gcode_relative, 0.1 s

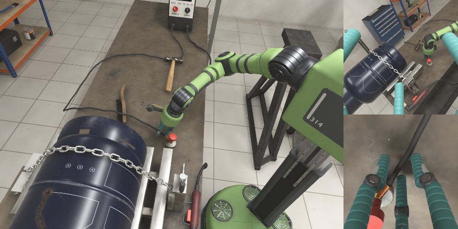R 359 -478 915, 23 -22 -95, -32 -94 14, 32. L 336 83 1503, 9 -99 -7, -99 -9 8, 102. Camera 776 39 1765, -45 -50 -74, -78 62 6

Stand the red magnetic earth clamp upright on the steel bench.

T1 G91 G1 X0.0 Y0.0 Z0.0 A0.0 B0.0 C0.0 S14.4
